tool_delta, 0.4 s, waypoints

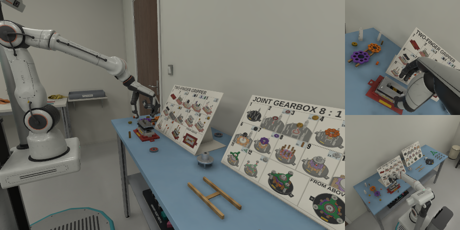R -157 265 992, -1 100 0, 90 1 43, 66, tips 21 23 177, 34 110 178, 9 110 178, -14 57 94, -30 55 85. Base. Camera 387, 0 26 96, 100 1 0

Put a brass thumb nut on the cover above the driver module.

R500500488501499500501t500498501i499503500m500497498r500500500l500500500 B500500500
